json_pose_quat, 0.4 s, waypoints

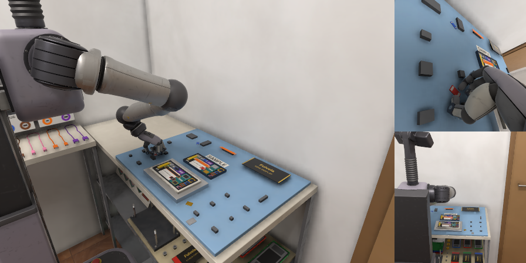R 360 21 10, -1 0 -100, 71 -70 -1, 7, tips 15 26 91, 15 53 92, 5 37 62, -8 34 56. Base. Camera -28 -756 486, 56 72 -40, 78 -62 -2
{"arm": {"position": [0.360, 0.021, 0.010], "rotation": [0.002, -0.923, -0.386, 0.002], "gripper": 0.007, "thumb": [0.015, 0.026, 0.091], "index": [0.015, 0.053, 0.092], "middle": [0.005, 0.037, 0.062], "ring": [-0.008, 0.034, 0.056]}, "base": [0.000, 0.000, 0.000]}

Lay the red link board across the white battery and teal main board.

{"arm": {"position": [0.360, 0.021, 0.009], "gripper": 0.001, "thumb": [0.015, 0.030, 0.091], "index": [0.015, 0.049, 0.092], "ring": [-0.009, 0.034, 0.056]}}
